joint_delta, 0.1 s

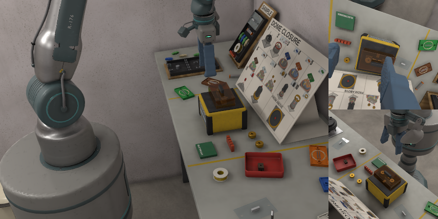R joints -11 18 110 7 50 20, 514 115 244, 2 10 -100, 23 97 10, 72. Torso joints 252. Camera 40 -938 806, 24 81 -53, 93 -35 -10

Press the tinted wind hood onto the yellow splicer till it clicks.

done
